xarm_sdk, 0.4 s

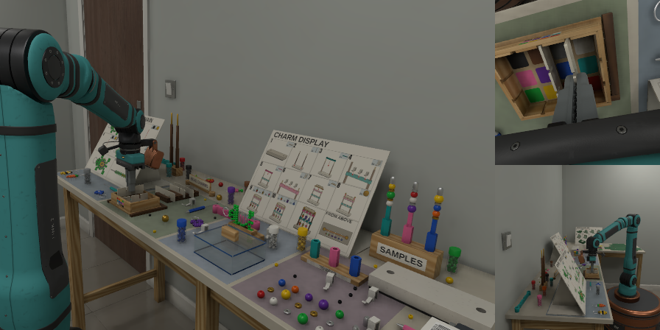R 478 337 856, 0 0 -100, 9 100 0, 2. Base. Camera -167 -714 1233, 74 63 -23, 65 -76 5
arm.set_servo_cartesian([477.7, 336.7, 856.4, -179.9, 0.0, 175.1])
arm.set_gripper_position(16)
base.move(0.0, 0.0, 0.0)

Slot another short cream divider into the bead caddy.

arm.set_servo_cartesian([477.4, 336.4, 832.8, -180.0, 0.0, 175.1])
arm.set_gripper_position(0)
